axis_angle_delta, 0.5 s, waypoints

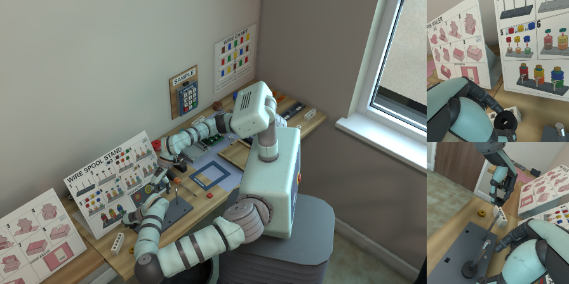R 445 -26 111, -24 19 -95, 61 79 1, 27, tips 13 12 104, 13 66 106, 6 37 62. L 503 138 108, 13 -28 -95, -91 -42 0, 15, tips 11 -20 104, 13 -58 105, 6 -37 55. Base. Camera -47 1045 1441, 19 -72 -67, -97 -25 0

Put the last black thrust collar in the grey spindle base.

right position: 0.6 -7.8 0.3; rotation: 0.00 0.02 -1.00 20.2; gripper: 2.7; thumb: 0.0 0.0 0.0; index: 0.0 0.0 0.0; middle: 0.0 0.0 -0.1
left position: -1.8 -5.6 3.7; rotation: 0.02 0.00 -1.00 14.2; gripper: 0.0; thumb: 0.1 -0.5 -0.1; index: 0.0 0.5 -0.1; middle: 0.0 0.0 0.1
base: 0.0 0.0 0.0
